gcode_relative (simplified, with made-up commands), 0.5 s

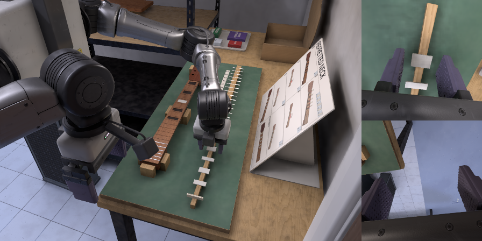R 380 -300 274, 0 0 -100, 0 -100 0, 94. L 511 45 55, 0 21 -98, 100 -2 0, 47. Base. Camera 606 -572 638, -23 75 -62, 96 29 -1

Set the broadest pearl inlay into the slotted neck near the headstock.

T2 G91 G1 X0.3 Y-0.4 Z-5.8 A0.0 B0.0 C0.0 S38.1
